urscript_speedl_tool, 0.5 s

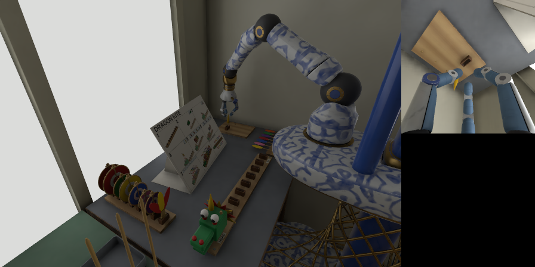R 139 469 1140, -2 99 10, -97 -5 24, 26, tips 0 -21 147, 18 10 147, -18 11 146. Base. Camera 592, -2 46 89, 100 4 0

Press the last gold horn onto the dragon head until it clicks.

speedl(in_tool([-0.176, 0.009, 0.064, 0.00, -0.03, -0.04]), a=5)
rq_move(208)
set_thumb([0.000, 0.000, 0.000])
set_index([0.000, 0.000, 0.000])
set_middle([0.000, 0.000, 0.000])
set_base([0.000, 0.000, 0.000])
